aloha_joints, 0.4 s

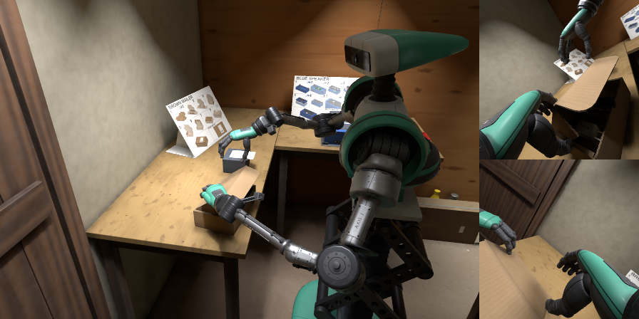R joints 42 40 -45 122 26 -66 43, 513 -54 1001, 28 19 -94, 89 30 33, 64, tips 15 7 124, 21 87 125, 4 87 125, -12 86 122, -28 89 109. L joints 17 49 -25 107 88 -34 -37, 508 135 914, 29 -44 -85, -60 61 -52, 64, tips 15 -8 124, 21 -88 125, 4 -85 126, -12 -86 122, -27 -87 109. Torso joints 291. Base. Camera 160 996 1572, 26 -85 -46, -96 -29 -1
[0.294, 0.851, -0.433, 1.861, 1.536, -0.587, -0.640, 0.66, 0.015, -0.008, 0.124, 0.021, -0.088, 0.125, 0.004, -0.085, 0.126, -0.012, -0.086, 0.122, -0.027, -0.087, 0.109, 0.735, 0.693, -0.785, 2.135, 0.451, -1.160, 0.745, 0.67, 0.015, 0.007, 0.124, 0.021, 0.087, 0.125, 0.004, 0.087, 0.125, -0.012, 0.086, 0.122, -0.028, 0.089, 0.109, 0.291, 0.000, 0.000, 0.000]

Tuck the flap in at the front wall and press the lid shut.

[0.294, 0.705, -0.334, 1.674, 1.929, -0.837, -1.222, 0.65, 0.015, -0.008, 0.124, 0.022, -0.085, 0.125, 0.004, -0.086, 0.126, -0.012, -0.087, 0.122, -0.028, -0.089, 0.109, 0.737, 0.428, -1.031, 2.203, -0.027, -1.519, 1.019, 0.68, 0.015, 0.007, 0.124, 0.021, 0.087, 0.125, 0.004, 0.086, 0.125, -0.012, 0.087, 0.121, -0.027, 0.090, 0.109, 0.290, 0.000, 0.000, 0.000]
